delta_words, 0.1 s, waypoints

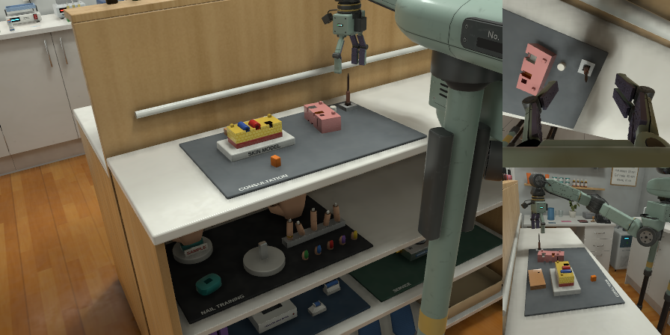R 250 385 1357, 0 100 0, 69 0 72, 93. Base. Camera 525, -4 45 89, 100 8 0

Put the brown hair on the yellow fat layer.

R right 1 down 38 tipaway 0 close 45 B500499500
